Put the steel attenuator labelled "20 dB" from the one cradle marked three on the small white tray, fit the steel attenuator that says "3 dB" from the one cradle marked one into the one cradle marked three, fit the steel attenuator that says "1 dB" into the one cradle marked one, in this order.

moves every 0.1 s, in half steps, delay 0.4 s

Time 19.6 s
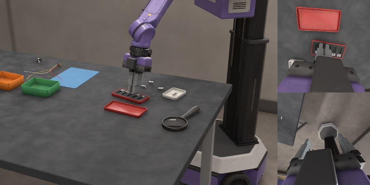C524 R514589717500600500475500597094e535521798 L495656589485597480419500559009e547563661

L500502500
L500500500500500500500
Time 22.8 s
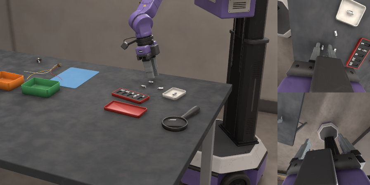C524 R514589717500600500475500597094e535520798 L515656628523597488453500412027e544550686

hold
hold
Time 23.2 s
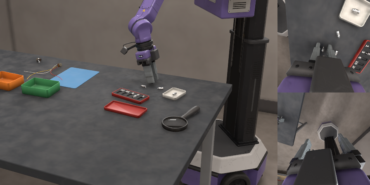C524 R514589717500600500475500597094e535520798 L515661628523597488456500410027e544552683

hold
hold
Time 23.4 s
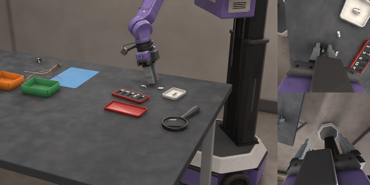C524 R514589717500600500475500597094e535520798 L515661629523597488456500410027e543553683

hold
hold
hold
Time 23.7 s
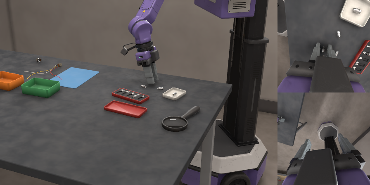C524 R514589717500600500475500597094e535520798 L515661629523597488456500410019e543553683

L500488500500502500500
L500476498500506500500
L496456488500526500500
L492446475500546500500
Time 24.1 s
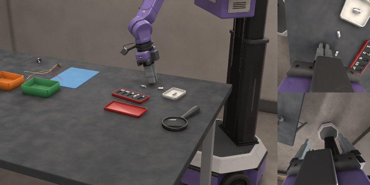C524 R514589717500600500475500597094e535520798 L515661629523597488456500410009e543553683

L486446456500564500500
L482456440500574500500
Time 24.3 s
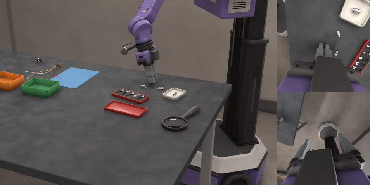C524 R514589717500600500475500597094e535520798 L515661629523597488455500411009e544553683

L478472428500580500500
L475484423500582500500
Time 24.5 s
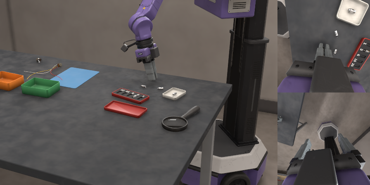C524 R514589717500600500475500597094e535520798 L515657628522597487448500414009e544551683

L475494421500582500500
L475498421500580500500
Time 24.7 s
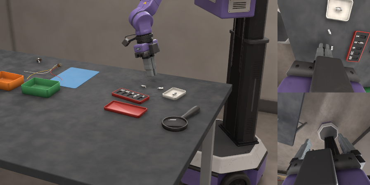C524 R514589717500600500475500597094e535520798 L514652624519597483433500426009e546547683

L473500421500580500500
L473500421500580500500
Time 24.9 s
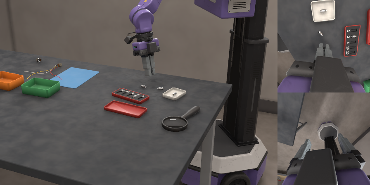C524 R514589717500600500475500597094e535520798 L512650618514597479417500444009e547545680

L473502423500582500500
L473506423498582502500
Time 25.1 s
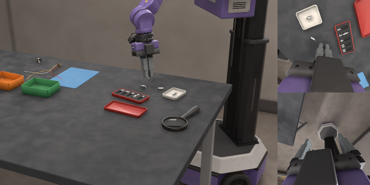C524 R514589717500600500475500597094e535520798 L509649611509597476406500465009e548545675

L476512427498580502500
L476518433500576502500
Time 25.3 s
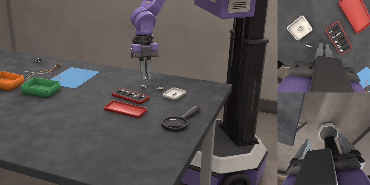C524 R514589717500600500475500597094e535520798 L507649604504597475401501488009e550545668

L482520446500562500500
L487518463500546500500
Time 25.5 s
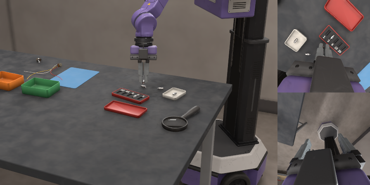C524 R514589717500600500475500597094e535520798 L505650597498597475401501513009e552546661

L493512481
L497506494498512502500
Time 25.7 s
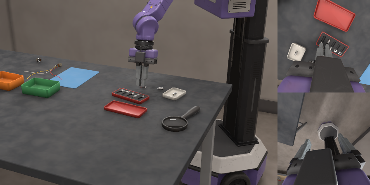C524 R514589717500600500475500597094e535520798 L502651591491597476406500535009e555548654

hold
hold
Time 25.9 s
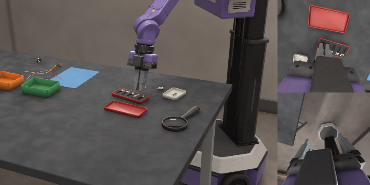C524 R514589717500600500475500597094e535520798 L501653586487597478415500552009e558552648

hold
L500500500
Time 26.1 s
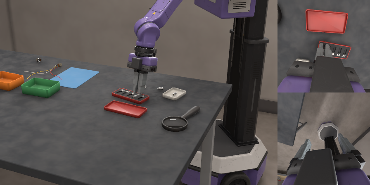C524 R514589717500600500475500597094e535520798 L500654585486597479418501558009e559554645

L500504500
L500514500
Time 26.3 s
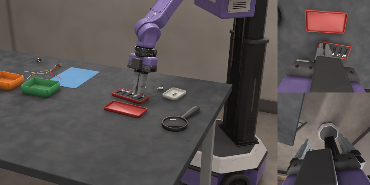C524 R514589717500600500475500597094e535520798 L500654585485597479419500559009e559554645

L500524500
L500528500
L500524500
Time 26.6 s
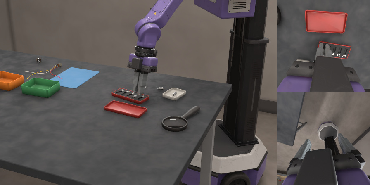C524 R514589717500600500475500597094e535520798 L500654585485597479419500559009e559554645

L500516500
L500510502500500500505
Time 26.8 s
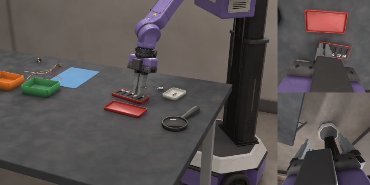C524 R514589717500600500475500597094e535520798 L500655585485597479419500559009e559555645

hold
hold
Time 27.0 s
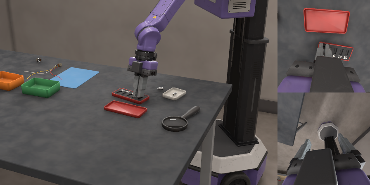C524 R514589717500600500475500597094e535520798 L500658585485597479419500559009e559557644

hold
hold
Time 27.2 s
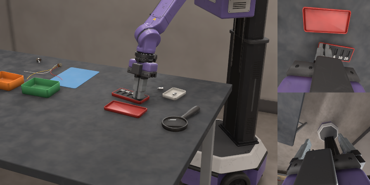C524 R514589717500600500475500597094e535520798 L500659585485597479419500559009e559558644

hold
L500488500
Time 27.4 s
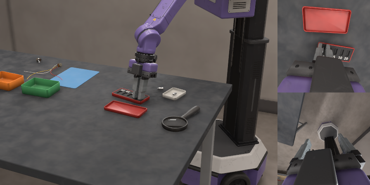C524 R514589717500600500475500597094e535520798 L500659585485597479419500559014e558558644

L500472500
L502438500
L509410505500500500540
L519386509500500500540
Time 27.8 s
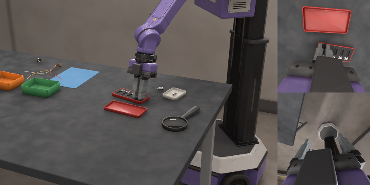C524 R514589717500600500475500597094e535520798 L500659585485597479419500559014e558558644

L530382512502498500540
L530402512502498500540
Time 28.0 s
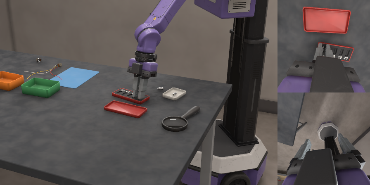C524 R514589717500600500475500597094e535520798 L500658585485597479419500559014e559557644

L523430509502500498536
L515462506500500498500
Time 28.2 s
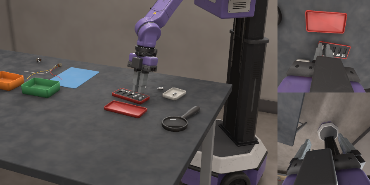C524 R514589717500600500475500597094e535520798 L500651585485597479419500559018e560552645

hold
hold
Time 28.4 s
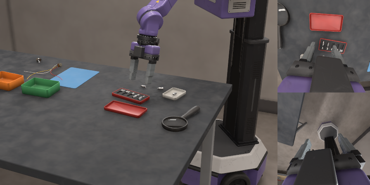C524 R514589717500600500475500597094e535520798 L503641586484596479419500559058e563543647

hold
hold
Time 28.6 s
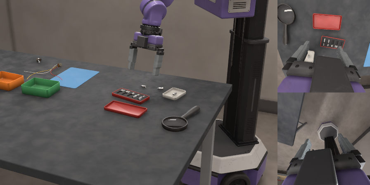C524 R514589717500600500475500597094e535520798 L505634587484597479419499558094e566538648

hold
hold
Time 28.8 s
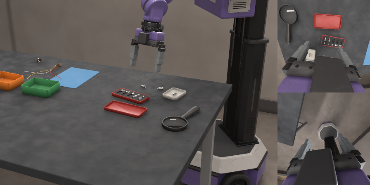C524 R514589717500600500475500597094e535520798 L506632587485597479419500558094e567536649

hold
hold
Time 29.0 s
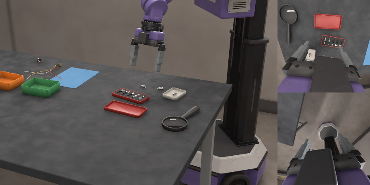C524 R514589717500600500475500597094e535520798 L506632587485597479419500558094e567536649

L500500500
hold
